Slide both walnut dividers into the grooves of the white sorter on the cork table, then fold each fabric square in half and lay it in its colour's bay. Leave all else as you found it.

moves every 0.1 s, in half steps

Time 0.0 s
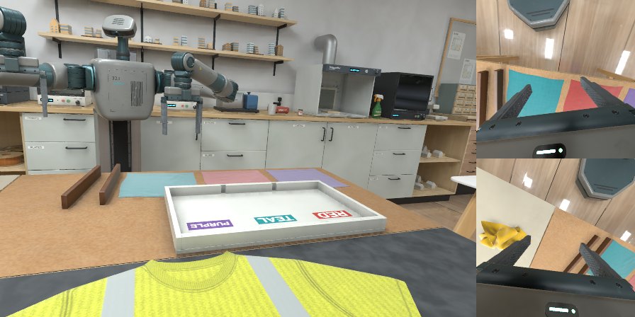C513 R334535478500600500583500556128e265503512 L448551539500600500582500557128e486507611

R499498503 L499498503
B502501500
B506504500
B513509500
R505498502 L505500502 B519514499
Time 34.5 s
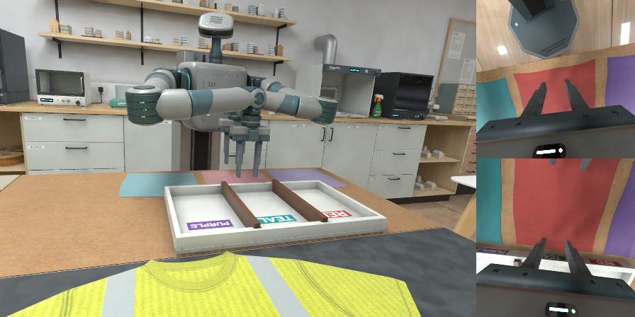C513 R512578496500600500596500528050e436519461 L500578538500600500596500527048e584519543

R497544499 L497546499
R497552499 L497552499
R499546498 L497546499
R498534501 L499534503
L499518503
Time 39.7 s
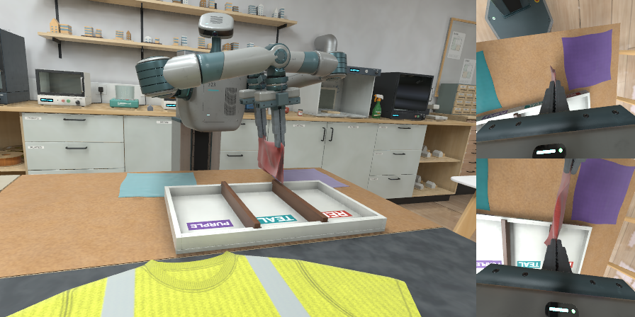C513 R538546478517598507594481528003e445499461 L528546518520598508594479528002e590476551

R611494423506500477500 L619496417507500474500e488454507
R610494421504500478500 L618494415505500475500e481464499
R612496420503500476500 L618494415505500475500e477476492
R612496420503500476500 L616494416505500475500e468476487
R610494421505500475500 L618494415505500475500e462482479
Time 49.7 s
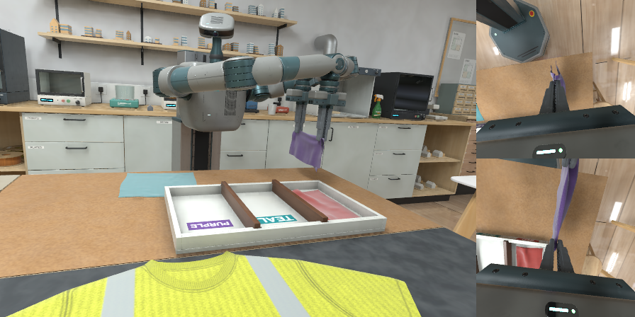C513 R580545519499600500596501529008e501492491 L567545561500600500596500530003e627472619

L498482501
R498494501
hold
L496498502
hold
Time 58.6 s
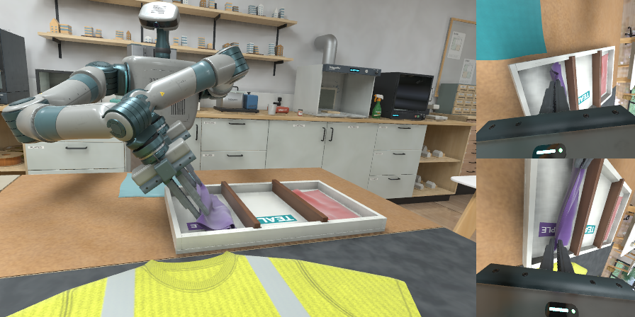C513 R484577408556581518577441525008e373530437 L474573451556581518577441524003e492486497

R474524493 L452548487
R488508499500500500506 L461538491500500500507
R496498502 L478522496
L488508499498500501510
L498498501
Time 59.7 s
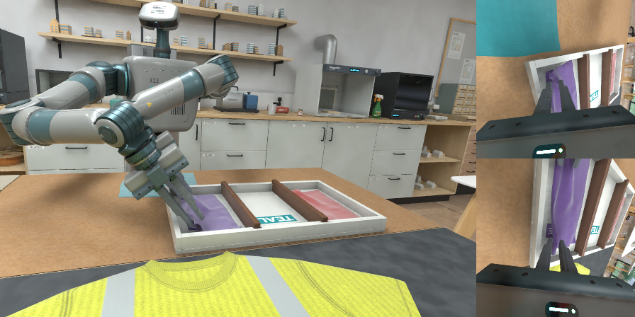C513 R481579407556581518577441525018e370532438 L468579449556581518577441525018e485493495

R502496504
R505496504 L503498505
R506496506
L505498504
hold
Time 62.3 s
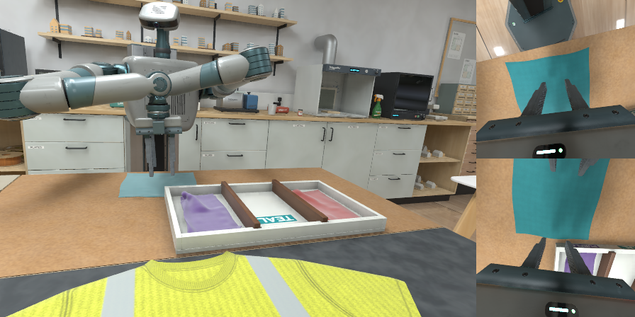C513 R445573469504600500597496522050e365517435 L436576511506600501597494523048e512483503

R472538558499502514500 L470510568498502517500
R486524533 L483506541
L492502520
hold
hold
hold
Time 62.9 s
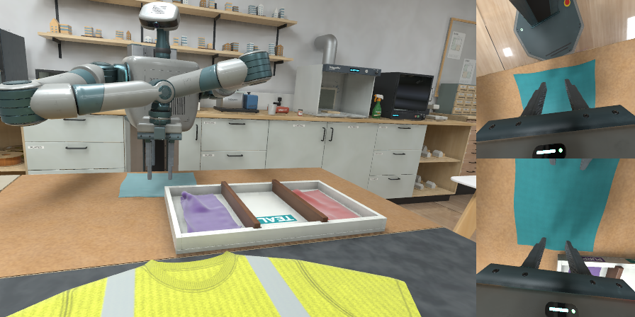C513 R443577474500600500598500522050e369520435 L433578517500600500598500522048e513486503

R501512502 L499512503
R500528500501498502500 L498528501
R500548500 L497544499
R499556498 L499552498498498501500
R500548500500498500500 L499546498
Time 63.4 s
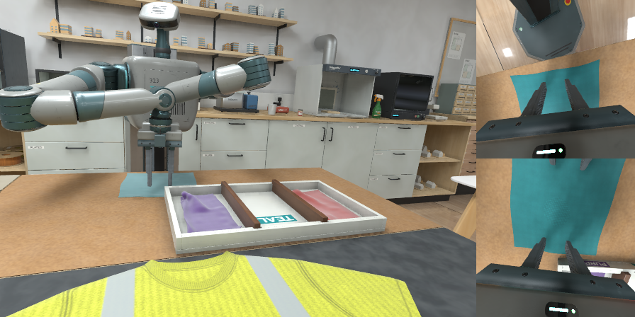C513 R443584474499600500597501522050e369524436 L433584517500600500597500522048e512491502

R500534500 L500534500
R501518502 L501518502
R501508502498500501489 L499508503500500500491
R501504502 L499504503
R501504502500500500490 L499504503500500500490
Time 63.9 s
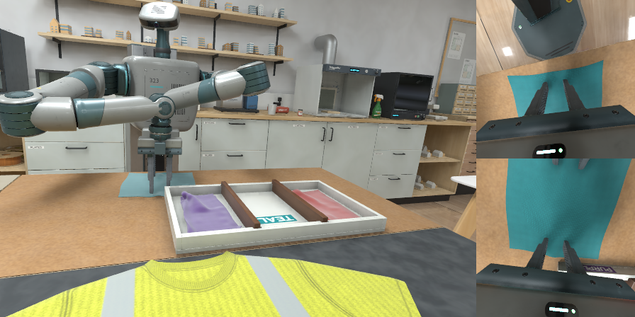C513 R443588474499600500597501523039e368527436 L433588517500600500597500523039e512495501

R500504504
R498504505500500500490 L500504504500500500490
R498504505498500501490 L500504504500500500490e500498500
R498504505498500501490 L501504506500500500490
R498504508501500502490 L499504507500500500490
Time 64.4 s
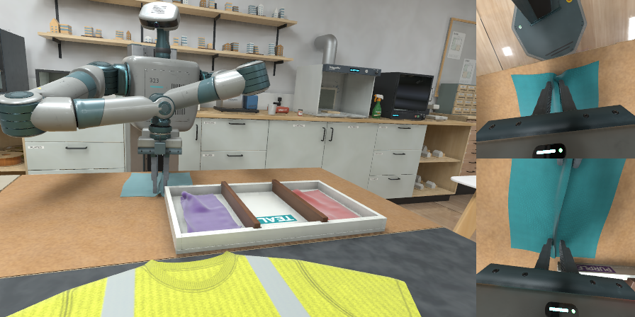C513 R443588474500600499597500523010e368527437 L433588517500600500597500523010e511494501

R497504506501500502495 L499504507500500500495
R498504505501500502495 L501504506501500502495
hold
hold
hold
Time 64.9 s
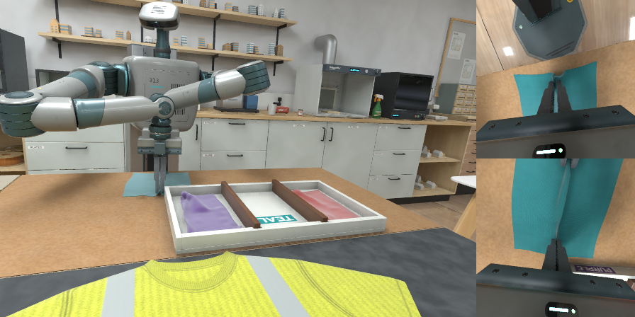C513 R443588474499600500597501523002e368527437 L433588517499600500597501523008e512494501

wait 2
R500490504 L501490506
R500472504 L501472506
R502442504 L500442504
R502416504e508446489 L500418504
R500400504e510432488 L500402504499500498500
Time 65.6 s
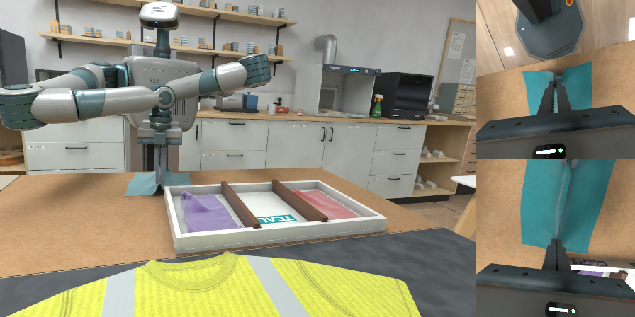C513 R443579474499600500597501523002e369523436 L433579517499600500597501523008e512489502

R501396506 L501396506
R501394506e508422489 L499396507
R503394505e505404493 L499396507e509456518
R502394504e503402496 L501396506502502499500e512428527
R503398505e502414499 L500400504e511426528
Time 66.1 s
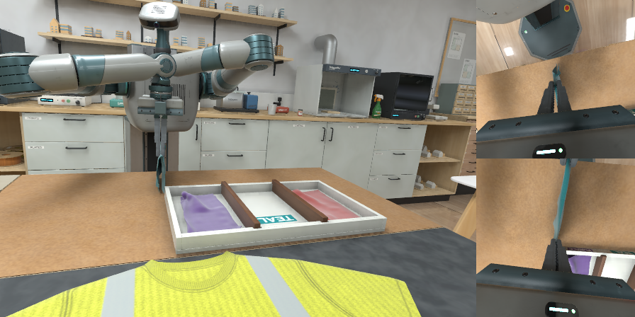C513 R443557475500600500597501523002e371504434 L433557518500600500597500523008e514474506

R500416504 L500416504e508434528
R500438504502500499500 L498438505
R502464504 L500464504
hold
R501494502
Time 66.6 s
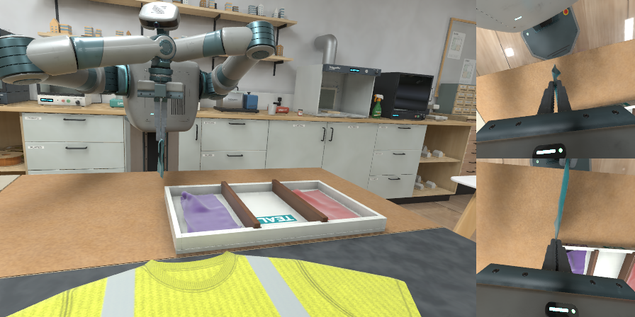C513 R443547475500600501597500523002e371495434 L433546518500600500597500522008e515464510

hold
hold
hold
hold
R501500502
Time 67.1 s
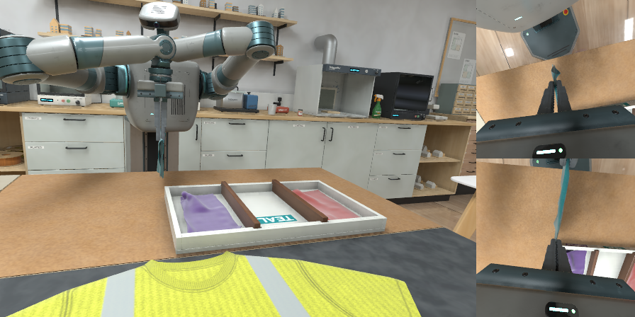C513 R443547475500600501597500523002e371495434 L433546518500600500597500522008e515464510

L499500503
hold
hold
hold
R499498503498500501500 L502500504
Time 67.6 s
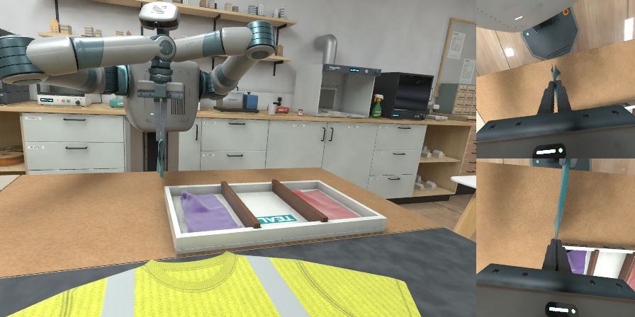C513 R443547475500600501597500523002e371495434 L432547518500600500597500522008e515464510

hold
hold
hold
hold
hold
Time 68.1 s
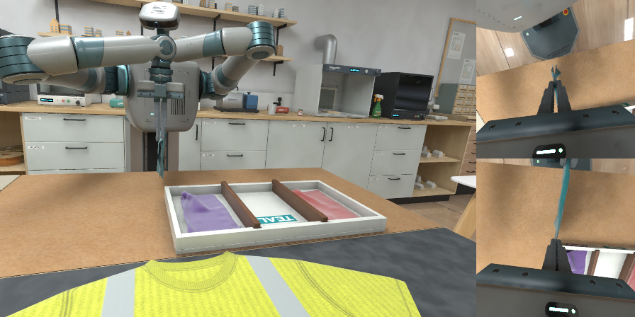C513 R443547475500600500597500523002e371495434 L433547518500600500597500522008e515464510

hold
R520500494501500497500 L518498495501498497500
R540500486502500495500 L537498485501498493500
R575498471502498487500 L572498469502498487500
R603498459504498482500 L597498457505498484500
R620498450505498479500 L616496450506498481500
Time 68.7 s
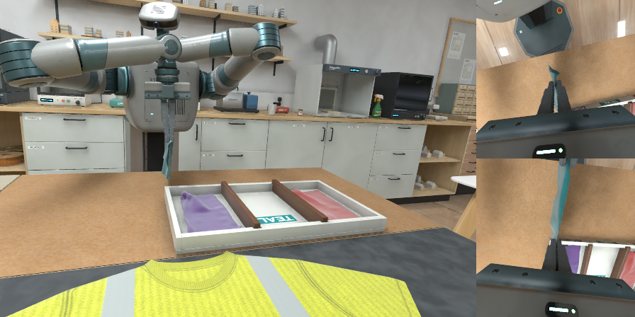C513 R453547471505600502597494524002e376497434 L442547514506600502597494523008e521464513

R626498447505498479500 L626496447507498478500
R629498445504498478500e552522504 L628496446506498477500
R629496445503498476500 L628496446506498477500
R630498447505498475500 L627496444505496475500
R629498445505498475500 L628496443505496475500
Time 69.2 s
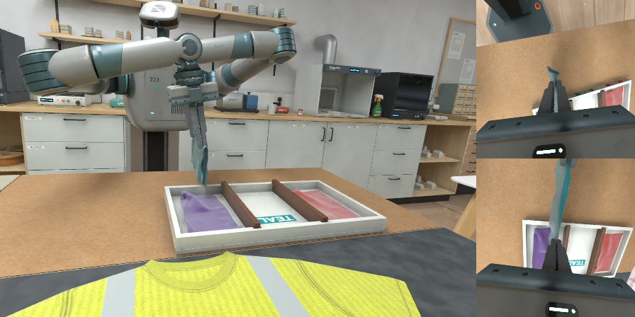C513 R477547460518598506595480525002e387502435 L466546503519598507595480524008e534465521

R631496444505498475500 L628496443506498477500
R629496445503498476500 L628494443504498478500
R630496447503498476500 L628494443504498478500
R630496447503498476500 L627494444503498476500e514488522
R629496445505498475500 L626494442505498475500e502478517
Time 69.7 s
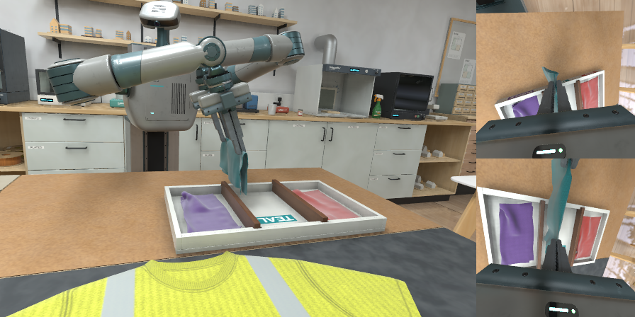C513 R508546447535593512589463525002e402506438 L496546489536593512589462525008e541466526

R629496445505498475500 L627492441505498475500e497480511
R629494445505498475500 L627492441505498475500e500494504
R629494445503498476500 L626494442503498476500e502506499
R624502448504500478500 L620502445504498478500e500516491
R612512452503500480500 L606516448503498480500
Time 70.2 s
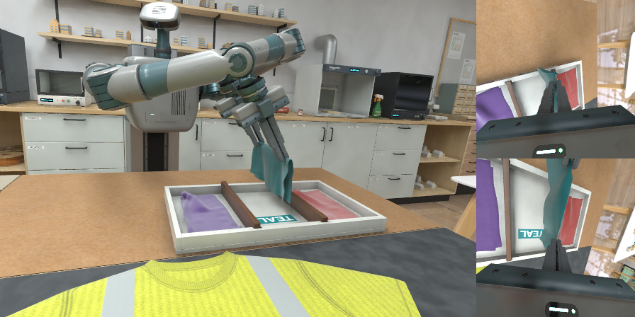C513 R535546435549585517581448525002e422508447 L523545477550585517581447525008e542464528

R583542460501500484500 L578544459503500485500
R549572469499500489500 L544572468
R509586475499502494500 L505584475499502494500
R477582478 L474580477
R452570478 L450568479e465546455
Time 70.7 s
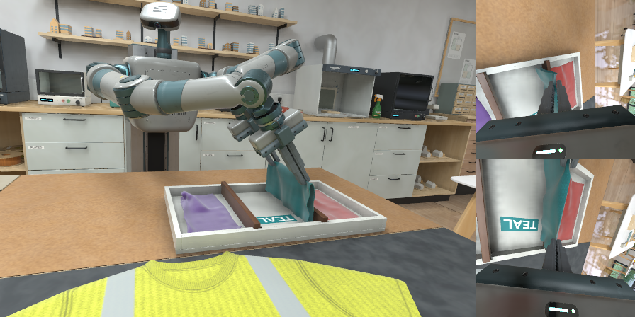C513 R545560428555581518578442524002e431514453 L532559469555581518577442524008e540474522

R437560479 L437560479e457542453
R433554481499500498500 L432556479e452542453
R433554481 L435556480e454546456
R437556484 L439556483e452548457
R440556484 L441556484e455546463
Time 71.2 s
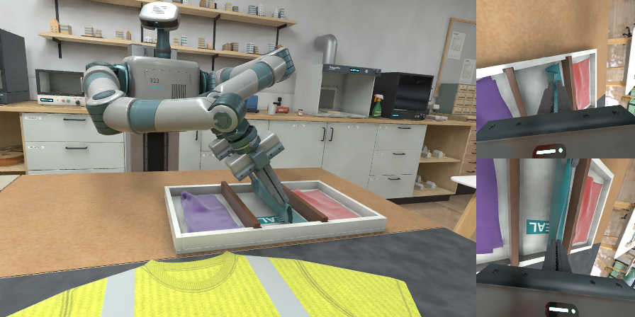C513 R533571423556581517577441524002e417524446 L520571465556581518577441524008e531483513

R446550488 L450550486
R456540489500500500507 L459540490498500501504
R474522493 L474524493
R487508498500500500509 L487508498498500501505
hold
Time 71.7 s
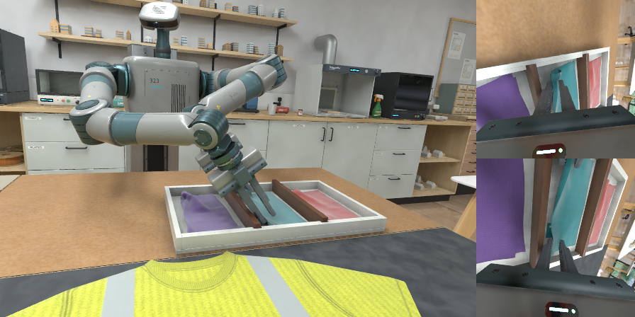C513 R524580420556581517577441524018e408530444 L511580463556581518577441525018e525489508

R499496503 L499496503500500500500
R499496503
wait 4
R499496503 L499496503
hold
hold
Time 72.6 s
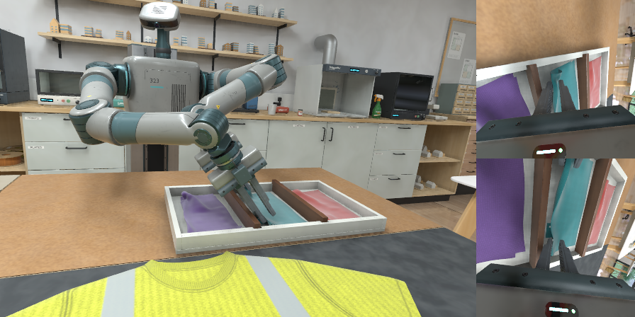C513 R524580421556581518577441524018e408530444 L510579463556581518577441525018e524489508

hold
R491484500 L493486499
R483470498 L486472496
R478450496499500503500 L478452493499500503500
R475438500498500505500 L475438500498500505500
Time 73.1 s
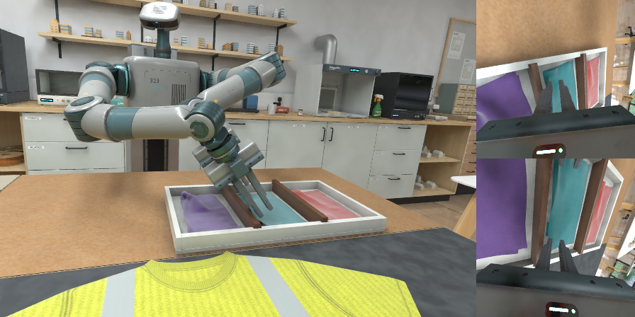C513 R521575420556581517578442524018e406528443 L508574462555581518578442525018e523487508

R474424523497500515500 L471424522496500514500
R469416548493500524535 L470418550492500523536e554440546
R465414575490500532500 L465414575489500531500e575436564
R461416589487500536540 L462418590489500535540e586442577
R459422594488498538520 L460422596490500537518e586454581
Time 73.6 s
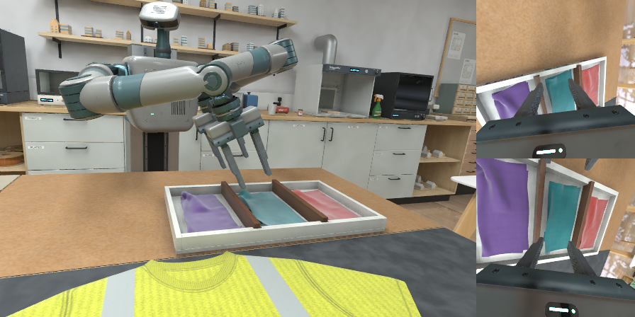C513 R514558432539591512587459527073e406514440 L501557474540591511587459527072e534474518

R460426591489498535517 L460426591490498537514e580462582
R467438574493500529500 L468438576493498529500
R475454556493500522500 L475454556496498522500
R484474533 L484474533
R491488516499498507500
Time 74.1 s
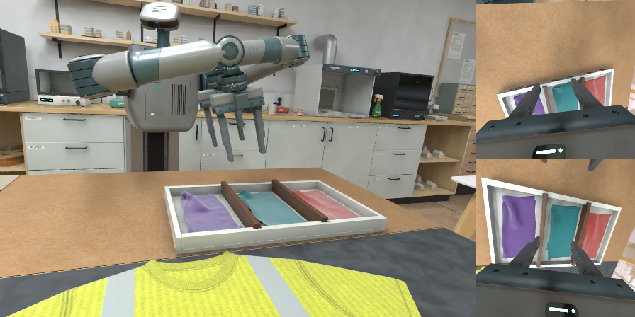C513 R509548445523597506593476529080e410502441 L496547486523597507593476529080e547468531

R496496505 L497496506501500502500
hold
hold
hold
hold
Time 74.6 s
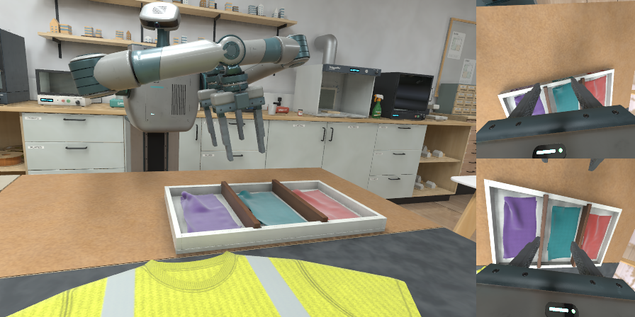C513 R509548445522597507593477530080e411501442 L495547487523597507593476529080e547468532

hold
hold
hold
hold
hold
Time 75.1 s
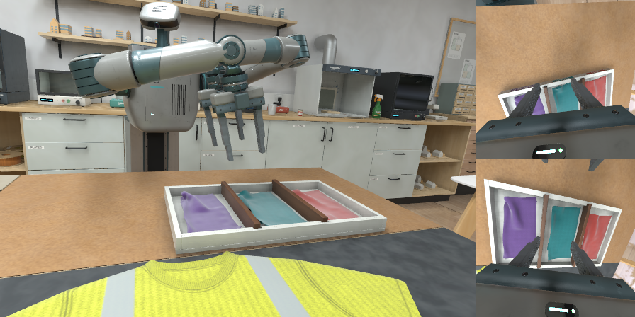C513 R509548445522597507593477530080e411501442 L496547487523597507593476529080e547468532

done
